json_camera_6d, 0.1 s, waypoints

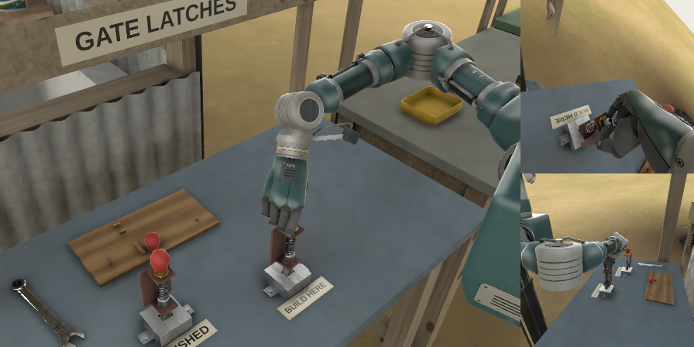R 57 103 992, -5 79 61, -18 59 -79, 9, tips 18 29 107, 18 63 108, 7 43 74, -10 40 66, -22 39 59. Base. Camera 837, 5 -79 -61
{"arm": {"position": [0.057, 0.103, 0.992], "rotation": [0.983, 0.147, -0.108, -0.175, 0.594, -0.785], "gripper": 0.009, "thumb": [0.018, 0.029, 0.107], "index": [0.018, 0.063, 0.108], "middle": [0.007, 0.043, 0.074], "ring": [-0.010, 0.040, 0.066], "little": [-0.022, 0.039, 0.059]}, "base": [0.000, 0.000, 0.000]}

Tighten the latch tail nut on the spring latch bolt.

{"arm": {"position": [0.059, 0.105, 0.991], "rotation": [0.981, 0.157, -0.115, -0.186, 0.589, -0.786], "gripper": 0.005, "thumb": [0.018, 0.033, 0.107], "index": [0.018, 0.062, 0.108], "middle": [0.007, 0.043, 0.074], "ring": [-0.010, 0.041, 0.065], "little": [-0.022, 0.039, 0.060]}, "base": [0.001, 0.000, 0.001]}
